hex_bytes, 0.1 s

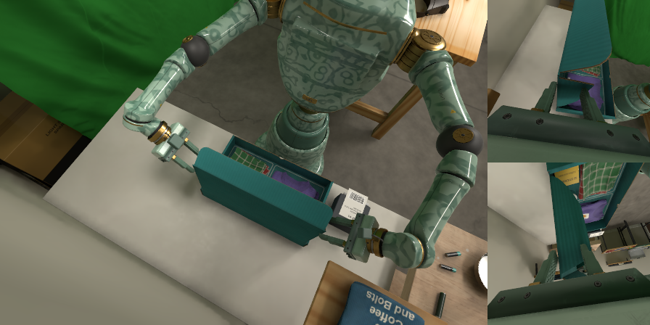R -132 786 336, 66 65 -37, 47 1 88, 45. L 253 788 137, -68 64 35, 47 3 88, 45. Base. Camera 1864, 2 92 39, 100 -2 0

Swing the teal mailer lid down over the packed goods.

8037FD809800800800986804802811800800800974800800800
